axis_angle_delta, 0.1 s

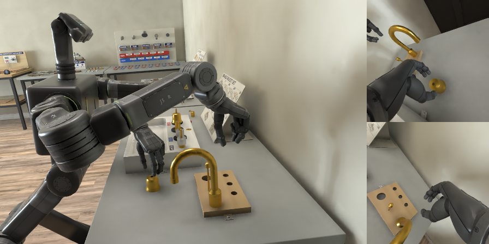R 544 -338 221, 0 1 -100, 92 39 1, 27, tips 15 26 125, 24 68 126, 6 68 125, -10 41 66, -21 39 60. L 303 -197 78, 0 0 -100, -60 80 0, 49, tips 15 -15 124, 24 -79 126, 6 -79 125, -10 -40 66, -21 -39 59. Base. Camera 367 -1003 519, 7 94 -33, 99 -10 -6

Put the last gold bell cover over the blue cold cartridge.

right position: 0.0 0.0 0.0; gripper: 2.7; thumb: 0.0 0.0 0.0; index: 0.0 -0.1 0.0; middle: 0.0 0.0 0.0; ring: 0.0 0.0 0.0; little: 0.0 0.0 0.0
left position: 0.2 -0.2 -2.2; rotation: -0.98 -0.18 0.06 0.1; thumb: 0.0 0.0 0.0; index: 0.0 0.0 0.0; ring: 0.0 0.0 0.0; little: 0.0 0.0 -0.1
base: 0.0 0.0 0.0
